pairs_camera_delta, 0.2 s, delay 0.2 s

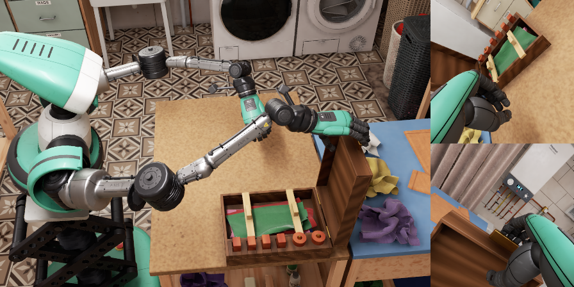R 331 -5 1151, 48 61 63, 87 -39 -29, 60, tips 15 9 124, 21 84 126, 4 84 125, -12 85 121, -28 87 109. L 132 -25 1495, 28 71 65, -11 -65 75, 4, tips 15 -38 125, 21 -56 125, 4 -56 125, -12 -57 121, -27 -59 109. Base. Camera 1171, -4 -72 -70

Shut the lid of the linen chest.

R: position x=-18 y=-4 z=-5 rotation rx=-0.3 ry=-3.9 rz=+4.0 grip=-1 thumb thumb_x=+0 thumb_y=+0 thumb_z=+0 index index_x=+0 index_y=+0 index_z=+0 middle middle_x=+0 middle_y=+0 middle_z=+0 ring ring_x=+0 ring_y=-1 ring_z=+0 little little_x=+0 little_y=+0 little_z=+0 | L: position x=+0 y=+0 z=+0 grip=+1 thumb thumb_x=+0 thumb_y=+0 thumb_z=+0 index index_x=+0 index_y=+0 index_z=+0 middle middle_x=+0 middle_y=+0 middle_z=+0 ring ring_x=+0 ring_y=+0 ring_z=+0 little little_x=+0 little_y=+0 little_z=+0 | base forward=+0 left=+0 turn_left=+0.0
